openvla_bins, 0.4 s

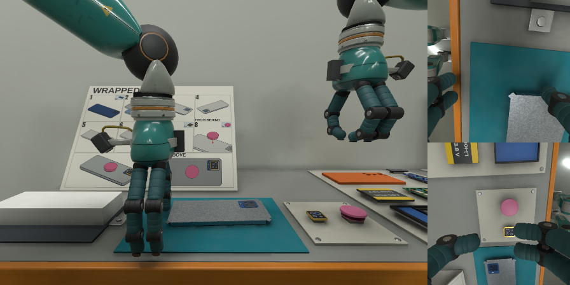R 235 -2 335, 0 99 13, 1 13 -99, 33, tips 0 -28 130, 12 23 129, -12 23 129. L -84 114 292, 0 99 12, -4 -12 99, 95, tips 0 57 146, 12 -56 147, -12 -55 147. Base. Head 0 8. Camera 182, 0 -99 -14

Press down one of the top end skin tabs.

128 128 128 128 128 128 68 128 126 129 128 129 129 128 129 129 189 122 135 128 128 128 140 128 119 128 128 137 128 128 137 128 128 128 128 128 128
